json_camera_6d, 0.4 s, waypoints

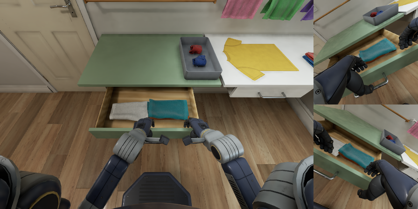R 145 133 604, -20 50 84, 0 -86 51, 57, tips 15 11 124, 21 82 125, 4 83 125, -12 83 121, -28 85 109. L -24 132 605, 21 50 84, 0 86 -52, 57, tips 15 -11 124, 21 -83 125, 4 -83 125, -13 -83 121, -27 -85 109. Base. Head 0 55. Camera 1381, 0 -57 -82
{"right": {"position": [0.145, 0.133, 0.604], "rotation": [-0.979, -0.104, -0.176, -0.001, -0.857, 0.515], "gripper": 0.057, "thumb": [0.015, 0.011, 0.124], "index": [0.021, 0.082, 0.125], "middle": [0.004, 0.083, 0.125], "ring": [-0.012, 0.083, 0.121], "little": [-0.028, 0.085, 0.109]}, "left": {"position": [-0.024, 0.132, 0.605], "rotation": [0.977, -0.112, -0.181, 0.002, 0.856, -0.516], "gripper": 0.057, "thumb": [0.015, -0.011, 0.124], "index": [0.021, -0.083, 0.125], "middle": [0.004, -0.083, 0.125], "ring": [-0.013, -0.083, 0.121], "little": [-0.027, -0.085, 0.109]}, "base": [0.000, 0.000, 0.000], "head": [0.000, 0.961]}

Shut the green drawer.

{"right": {"position": [0.144, 0.133, 0.605], "rotation": [-0.979, -0.104, -0.176, -0.001, -0.857, 0.516], "gripper": 0.057, "thumb": [0.015, 0.011, 0.124], "index": [0.021, 0.082, 0.125], "middle": [0.004, 0.082, 0.125], "ring": [-0.012, 0.083, 0.121], "little": [-0.028, 0.085, 0.110]}, "left": {"position": [-0.025, 0.138, 0.602], "rotation": [0.977, -0.113, -0.181, 0.002, 0.854, -0.521], "gripper": 0.051, "thumb": [0.015, -0.015, 0.124], "index": [0.021, -0.079, 0.125], "middle": [0.004, -0.079, 0.125], "ring": [-0.013, -0.079, 0.121], "little": [-0.027, -0.081, 0.109]}, "base": [-0.001, 0.000, 0.000], "head": [0.000, 0.961]}
